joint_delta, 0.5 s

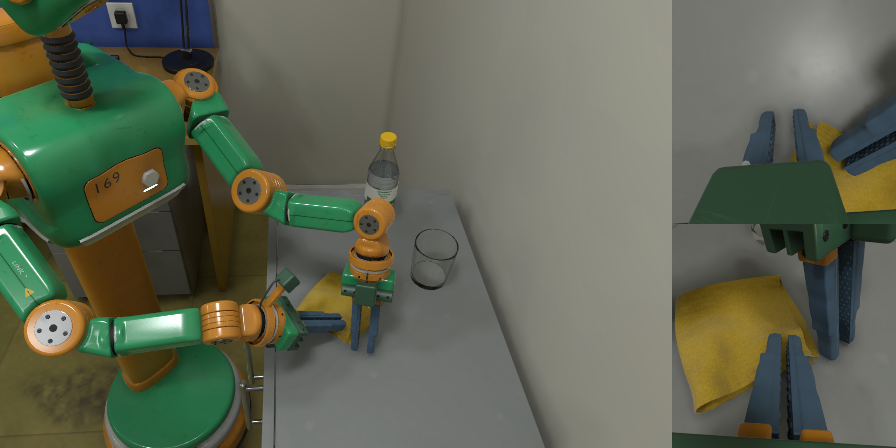R joints 56 9 -70 68 -101 36 -30, 461 135 27, 29 79 -54, 94 -34 1, 4. L joints 63 -13 39 52 -22 -95 -79, 518 141 15, 22 -27 -94, -87 -48 -7, 16. Torso joints 726. Camera 760 -264 738, -45 57 -69, 76 65 5

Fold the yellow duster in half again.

R491494500484509493479497 L499500500499500500500501
